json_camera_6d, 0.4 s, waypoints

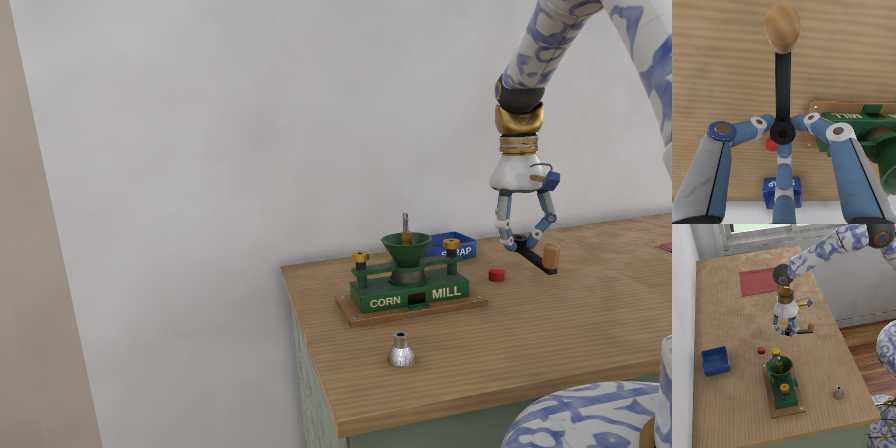R 310 28 879, 7 97 23, -95 -1 30, 21, tips 0 -20 146, 16 9 146, -15 9 145. Base. Camera 369, -8 -97 -23
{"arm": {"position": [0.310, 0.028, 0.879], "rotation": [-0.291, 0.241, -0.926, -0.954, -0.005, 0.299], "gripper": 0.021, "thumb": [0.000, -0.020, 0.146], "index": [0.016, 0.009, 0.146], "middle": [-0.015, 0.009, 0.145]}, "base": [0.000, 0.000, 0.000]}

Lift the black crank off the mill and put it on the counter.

{"arm": {"position": [0.394, 0.080, 0.880], "rotation": [-0.299, 0.246, -0.922, -0.951, -0.001, 0.308], "gripper": 0.006, "thumb": [0.000, 0.001, 0.134], "index": [-0.008, -0.008, 0.129], "middle": [0.006, -0.005, 0.131]}, "base": [0.000, 0.000, 0.000]}
